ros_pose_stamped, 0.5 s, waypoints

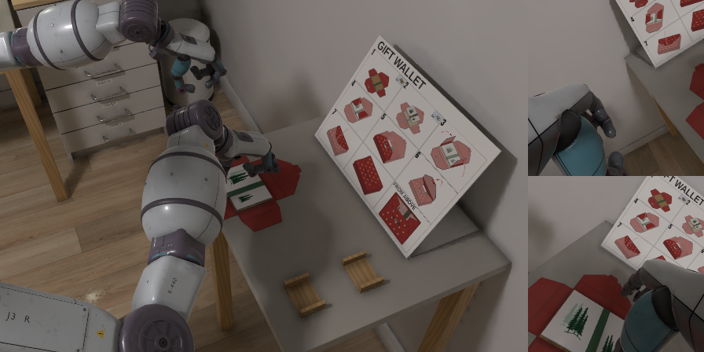R 616 239 879, 0 0 -100, 96 27 0, 86, tips 21 -14 152, 22 130 152, 9 54 94. L 541 513 929, 0 -1 -100, -96 -27 0, 12, tips 25 -35 133, 26 -81 135, 8 -54 93. Camera 491 -621 1820, 13 67 -73, 98 -18 0
right_pose: {position: {x: 0.6164, y: 0.2386, z: 0.8788}, orientation: {x: 0.606, y: 0.796, z: -0.001, w: 0.001}}
right_gripper: {position: 0.0856}
right_thumb: {thumb_x: 0.0212, thumb_y: -0.0141, thumb_z: 0.1517}
right_index: {index_x: 0.0216, index_y: 0.1298, index_z: 0.1524}
right_middle: {middle_x: 0.0087, middle_y: 0.0541, middle_z: 0.0944}
left_pose: {position: {x: 0.5414, y: 0.5135, z: 0.9289}, orientation: {x: 0.796, y: -0.606, z: 0.002, w: 0.003}}
left_gripper: {position: 0.0122}
left_thumb: {thumb_x: 0.0245, thumb_y: -0.0349, thumb_z: 0.1333}
left_index: {index_x: 0.0262, index_y: -0.0808, index_z: 0.1354}
left_middle: {middle_x: 0.0084, middle_y: -0.0542, middle_z: 0.0928}

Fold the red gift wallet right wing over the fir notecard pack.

right_pose: {position: {x: 0.6255, y: 0.2041, z: 0.8752}, orientation: {x: 0.606, y: 0.796, z: -0.012, w: 0.010}}
right_gripper: {position: 0.0556}
right_thumb: {thumb_x: 0.0215, thumb_y: 0.0060, thumb_z: 0.1529}
right_index: {index_x: 0.0217, index_y: 0.1057, index_z: 0.1544}
right_middle: {middle_x: 0.0089, middle_y: 0.0541, middle_z: 0.0931}
left_pose: {position: {x: 0.5501, y: 0.4835, z: 0.9113}, orientation: {x: 0.794, y: -0.607, z: -0.007, w: -0.005}}
left_thumb: {thumb_x: 0.0245, thumb_y: -0.0351, thumb_z: 0.1341}
left_index: {index_x: 0.0263, index_y: -0.0811, index_z: 0.1353}
left_middle: {middle_x: 0.0084, middle_y: -0.0542, middle_z: 0.0929}
